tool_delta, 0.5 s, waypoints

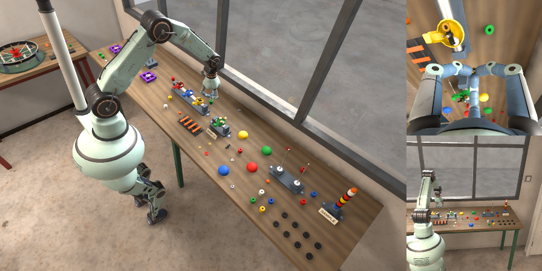R 50 908 1057, 2 100 1, 100 -2 2, 7, tips 0 -12 132, 10 6 132, -10 5 132. Base. Camera 1021, 0 76 64, 100 0 0

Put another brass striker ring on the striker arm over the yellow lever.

R518449508501501480496t500502499i499498499m503499498 B500500500
